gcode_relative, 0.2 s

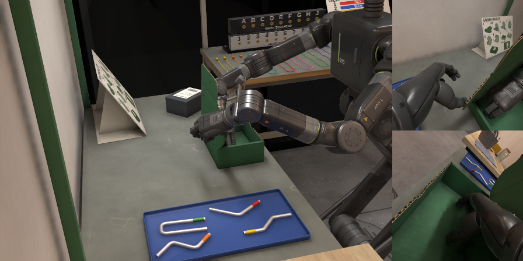R 531 22 866, 0 1 -100, 1 100 1, 81, tips 15 -2 124, 24 94 126, 7 94 125, -10 40 67, -22 39 59. L 621 159 1013, -9 -61 -79, -98 20 -4, 56, tips 15 -11 124, 23 -82 125, 6 -82 125, -10 -40 66, -21 -39 60. Base. Camera 897 1404 1646, -16 -88 -44, -98 21 -6

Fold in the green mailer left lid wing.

T1 G91 G1 X-0.4 Y0.1 Z0.3 A0.0 B0.0 C0.0 S66.0
T1 M100 (thumb) 0.1 1.8 -1.0
T2 G91 G1 X-23.2 Y-8.4 Z-1.0
